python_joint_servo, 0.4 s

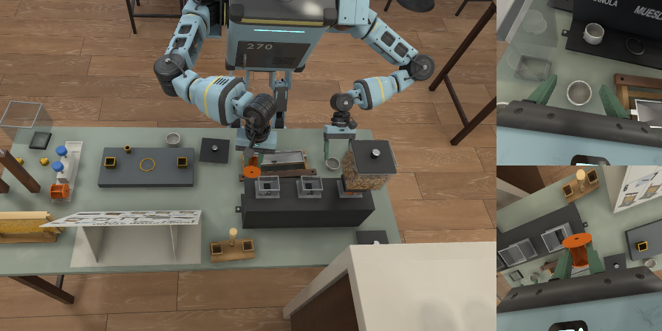R joints 114 20 -76 78 78 -98 63, 600 -100 287, 18 -1 -98, -12 -99 -1, 26. L joints 72 63 -90 134 2 -72 88, 439 260 69, 73 2 -69, 0 -100 -3, 80. Torso joints 431. Base. Camera 1147 -214 1210, -50 9 -86, 4 100 8
right.servo_j([1.988, 0.341, -1.334, 1.363, 1.360, -1.717, 1.105])
right.gripper.move(0.026)
left.servo_j([1.258, 1.102, -1.563, 2.332, 0.034, -1.251, 1.534])
left.gripper.move(0.080)
torso.move(0.431)
base.move(0.000, 0.000, 0.000)

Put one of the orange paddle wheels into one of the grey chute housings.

right.servo_j([1.985, 0.182, -1.346, 1.195, 1.312, -1.660, 0.980])
right.gripper.move(0.000)
